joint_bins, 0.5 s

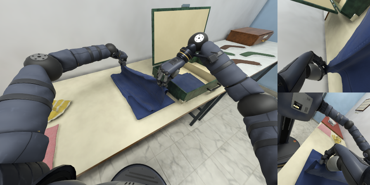R joints 81 24 -58 76 119 -100 -64, 502 -55 179, -8 12 -99, -55 82 15, 0, tips 12 59 115, 21 43 120, 3 61 127, -13 51 122, -27 53 109. L joints 100 32 -110 60 74 -36 3, 795 270 116, 36 35 -87, -84 53 -14, 0, tips 16 -43 123, 22 -57 126, 4 -55 124, -13 -51 122, -28 -53 109. Torso joints 569. Base. Head 10 45. Camera 131 14 482, 70 12 -71, 17 -99 0

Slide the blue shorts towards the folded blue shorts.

131 116 144 146 152 151 166 0 128 128 128 128 128 128 128 128 128 128 128 128 128 128 128 146 156 128 158 133 118 120 0 128 128 129 127 128 129 128 128 128 128 128 128 128 128 128 127 128 128 128 128 128
